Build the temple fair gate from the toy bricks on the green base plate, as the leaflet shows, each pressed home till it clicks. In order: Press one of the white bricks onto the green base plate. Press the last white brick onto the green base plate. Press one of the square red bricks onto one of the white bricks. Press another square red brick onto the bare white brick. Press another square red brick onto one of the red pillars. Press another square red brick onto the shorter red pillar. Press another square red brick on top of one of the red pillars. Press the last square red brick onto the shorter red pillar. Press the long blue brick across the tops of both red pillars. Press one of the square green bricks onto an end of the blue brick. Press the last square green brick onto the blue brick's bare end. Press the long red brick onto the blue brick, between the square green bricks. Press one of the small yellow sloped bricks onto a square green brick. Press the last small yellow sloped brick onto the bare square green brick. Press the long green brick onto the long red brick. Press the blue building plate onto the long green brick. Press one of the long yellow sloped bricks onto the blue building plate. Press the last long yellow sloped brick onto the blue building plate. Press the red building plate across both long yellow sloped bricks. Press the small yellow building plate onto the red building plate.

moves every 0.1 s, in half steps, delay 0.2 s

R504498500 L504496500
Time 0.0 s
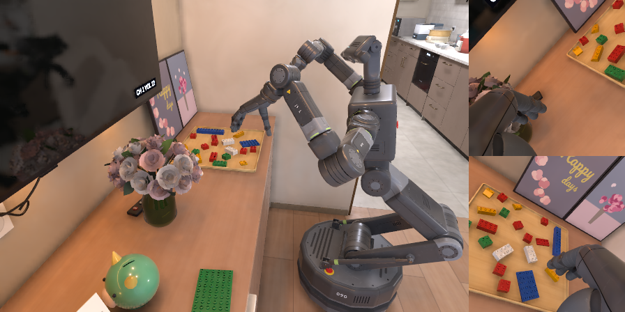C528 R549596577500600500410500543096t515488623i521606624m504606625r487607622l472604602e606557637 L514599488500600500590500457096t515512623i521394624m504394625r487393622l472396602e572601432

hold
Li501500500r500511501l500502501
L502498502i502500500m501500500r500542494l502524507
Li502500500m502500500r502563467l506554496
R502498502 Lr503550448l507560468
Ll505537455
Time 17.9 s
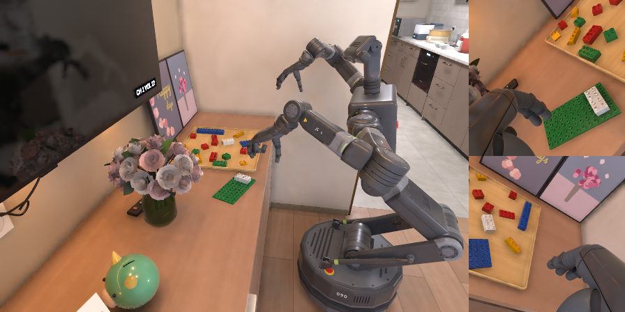C528 R567599620500600500410500543096t515488623i521606624m504606625r487607622l472604602e636569671 L527626491499600500590501457078t515500624i524407626m506407625r490460566l479460559e598599422

hold
hold
R504494500 L502492500e502490500
R506480501500500502500e494502501 L504480500e508470499
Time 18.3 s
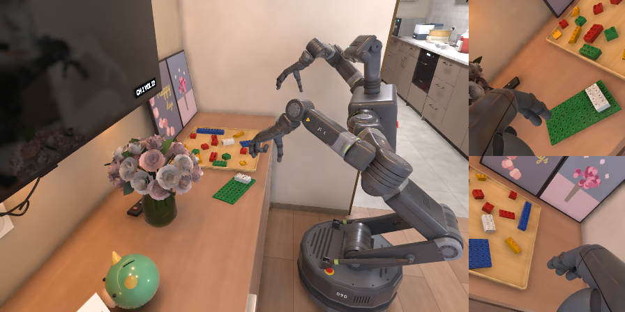C528 R567599620500600500410500543096t515488623i521606624m504606625r487607622l472604602e636569671 L527625489500600500590501457078t515500624i524407626m506407625r490460566l479461560e598600422

R506464501e490496499 L504466498e512446497
R506452501e492484497 L504452500e511436495
R504442498e495472491 L504442500500500502500e506434497
R504452500e497472494 L504450500e504444496
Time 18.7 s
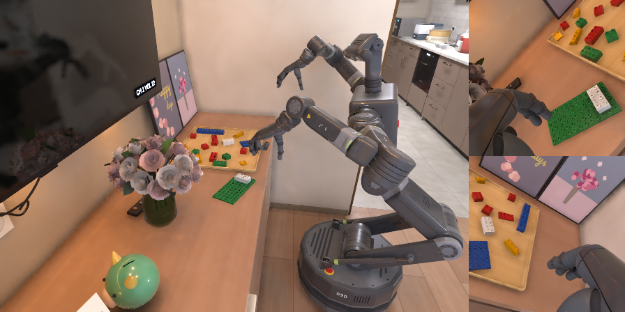C528 R568595620500600500410500543096t515488623i521606624m504606625r487607622l472604602e635569671 L528622489500600500590500457078t515500624i524407626m506407625r490460566l479461560e600595422

R502456502e501470494 L502454500e502448496
R500458502e505466494 L500456502e500448496
R500456502e505464492 L500456504e498448496
R500458502e505464494 L502456504e500448498
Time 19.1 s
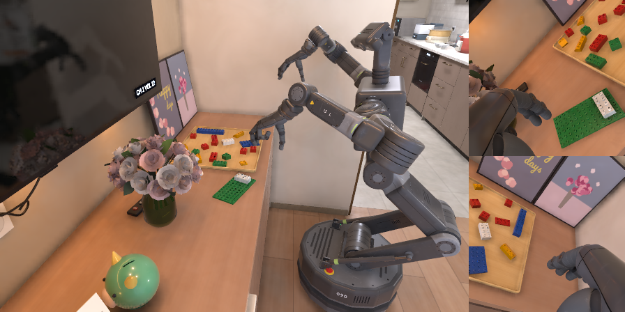C528 R568585619499600500410500543096t515488623i521606624m504606625r487607622l472604602e634563670 L528611489499600500590501457078t515500624i524407626m506407625r490460566l479461560e601583421

R502458502e505466494 L502456502e500452498
R502462502e504468496 L502460502e500456498
R500462504e502466496 L500460502e500454498
R498458504e503464494 L500456502e498448498
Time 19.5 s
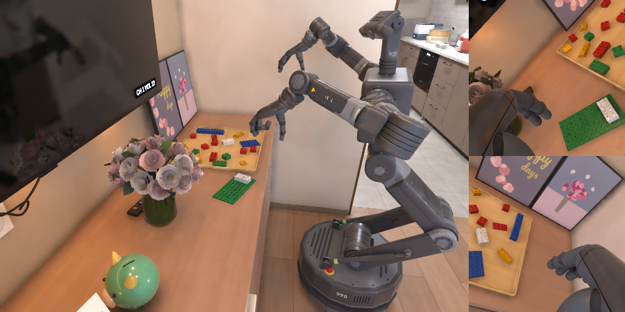C528 R568576619499600500410500543096t515488623i521606624m504606625r487607622l472604602e635555669 L528602489499600500590501457078t515500624i524407626m506407625r490460566l479461560e600573421

R500454504e501462494 L500452502500500500500e498444500
R500462504e500466496 L500460504e500444500
R500476502e500476498 L500472504e502448500
R498490502e496492500 L500488504500500498500e504464500
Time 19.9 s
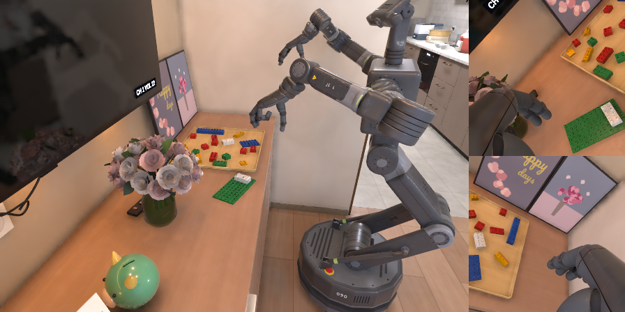C528 R568568619499600500410500543096t515488623i521606624m504606625r487607622l472604602e636548668 L528594489499600500590501457078t515500624i524407626m506407625r490460566l479461560e600563420

L500496502e502486500
hold
R502496502
hold
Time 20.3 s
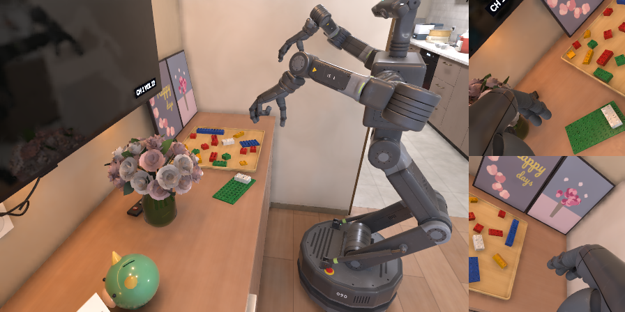C528 R567565620500600500410500543096t515488623i521606624m504606625r487607622l472604602e635545667 L528591489500600500590500457078t515500624i524407626m506407625r490460566l479461560e600555420

hold
B500500502
B502501508
B505502517
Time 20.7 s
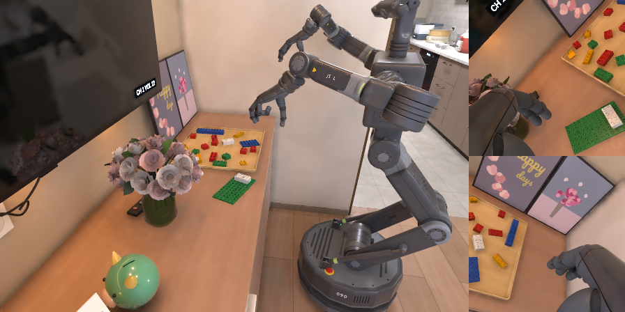C528 R567565620499600500410500543096t515488623i521606624m504606625r487607622l472604602e636545668 L528591489500600500590500457078t515500624i524407626m506407625r490460566l479461560e600556420

B508503528
R498500502500500498500 B510504538
B513506547
B515507554
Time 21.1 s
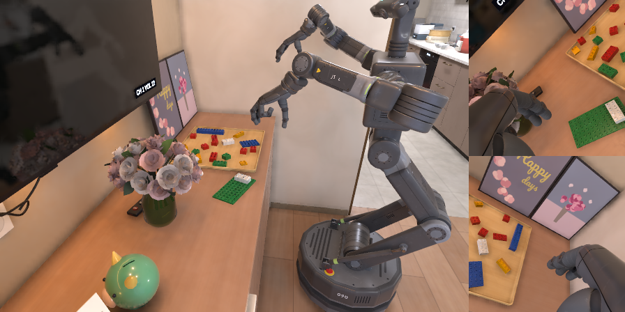C528 R563565616499600500408499539096t515488623i521606624m504606625r487607622l472604602e628545667 L529591484500600500592500461078t515500624i524407626m506407625r490460566l479461560e604555418

B517508563
B518508569
R499498502 B520509575
B521510579
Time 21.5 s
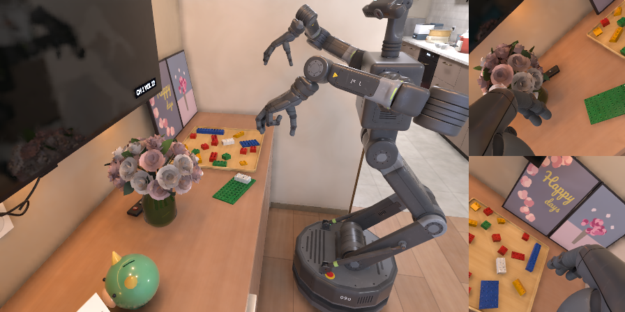C528 R546565601500600500403500524096t515488623i521606624m504606625r487607622l472604602e604545661 L533591465500600500597500476078t515500624i524407626m506407625r490460566l479461560e618555412

B522510581
B523510584
B523511585
B522511584
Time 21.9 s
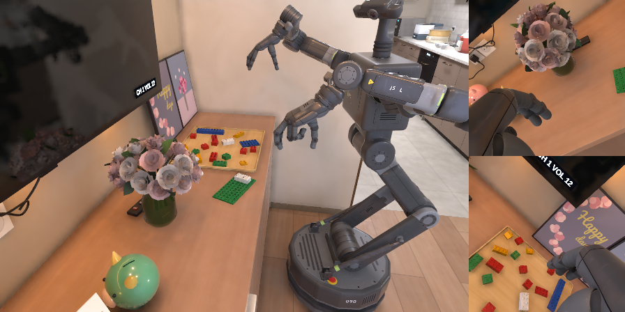C528 R527565575500600500400500502096t515488623i521606624m504606625r487607622l472604602e569545647 L544591440500600500600500498078t515500624i524407626m506407625r490460566l479461560e639555407

B522511583
B521510580
B520509575
B519508570
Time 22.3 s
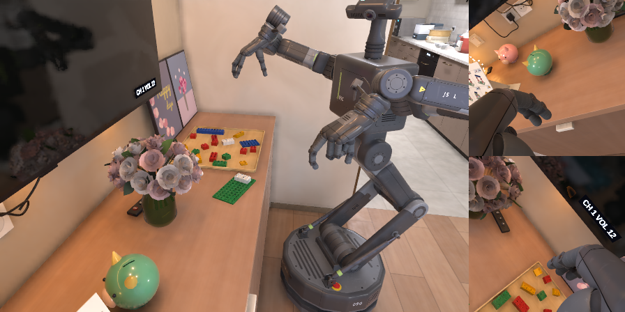C528 R513565543500600500402500478096t515488623i521606624m504606625r487607622l472604602e537545623 L563591416500600500597500522078t515500624i524407626m506407625r490460566l479461560e663555407

B517508564
B515507556
B513506548
B511504539
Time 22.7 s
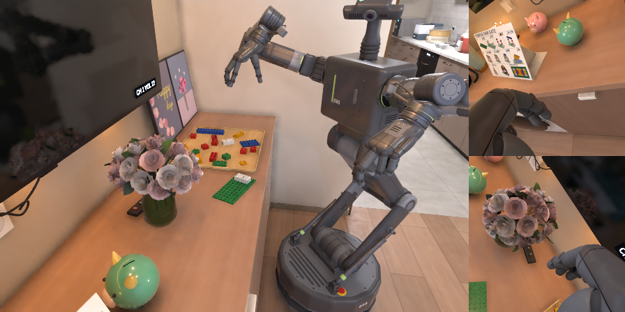C528 R508565514500600500409500458096t515488623i521606624m504606625r487607622l472604602e515545597 L582591400500600500591500542078t515500624i524407626m506407625r490460566l479461560e682555412

B508503530
B505502519
hold
hold
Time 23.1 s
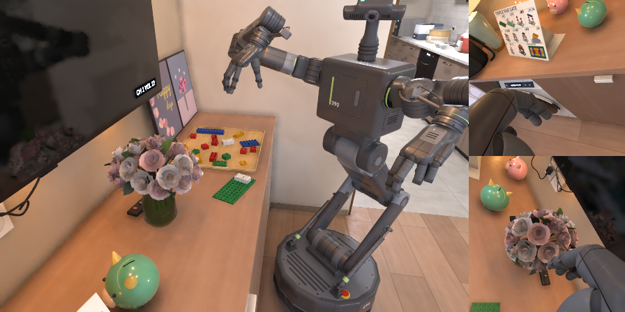C528 R507565497500600500415500448096t515488623i521606624m504606625r487607622l472604602e505545581 L595591392500600500585500552078t515500624i524407626m506407625r490460566l479461560e693555416

hold
hold
hold
hold
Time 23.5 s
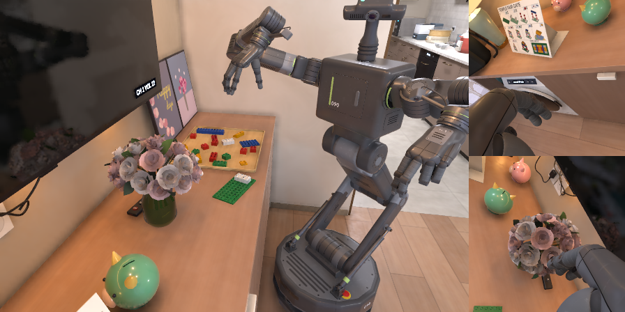C528 R508565495500600500415500447096t515488623i521606624m504606625r487607622l472604602e504545578 L597591392500600500584500554078t515500624i524407626m506407625r490460566l479461560e694556417

E496501
E480503
E452508
E419513
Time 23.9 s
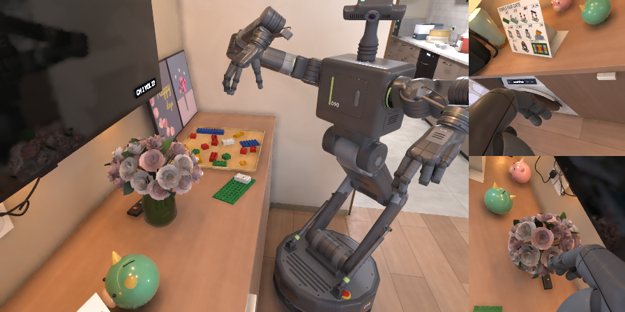C528 R508565495500600500415500447096t515488623i521606624m504606625r487607622l472604602e504545578 L597591392500600500584500554078t515500624i524407626m506407625r490460566l479461560e694555417

E388519
E363523
E346526
E339527
